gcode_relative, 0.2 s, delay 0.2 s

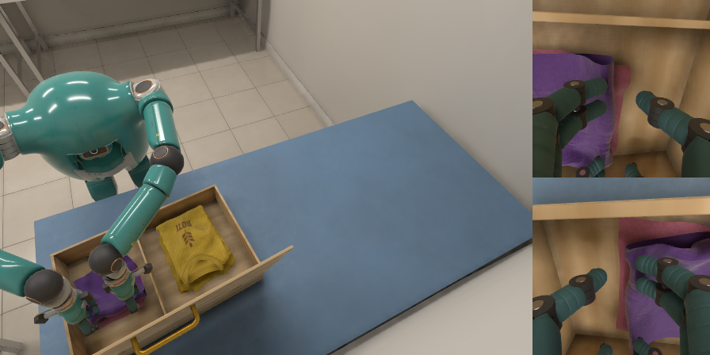R 648 -145 73, 15 3 -99, -99 -5 -15, 26, tips 0 -22 146, 12 21 147, -12 21 147. L 646 -32 74, 15 -5 -99, 99 4 14, 26, tips 0 22 145, 12 -21 147, -12 -21 146. Base. Camera 997 162 1030, -49 31 -82, 47 88 5

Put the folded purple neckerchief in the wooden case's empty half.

T1 G91 G1 X0.5 Y0.0 Z17.7 A0.0 B0.0 C0.0 S33.9
T1 M100 (thumb) 0.0 -1.6 0.0
T1 M100 (index) 0.0 1.5 0.0
T1 M100 (middle) 0.0 1.5 0.0
T2 G91 G1 X0.0 Y-0.3 Z18.6 A0.0 B0.0 C0.0 S35.7
T2 M100 (thumb) 0.0 2.6 0.0
T2 M100 (index) 0.0 -2.5 0.0
T2 M100 (middle) 0.0 -2.5 0.0
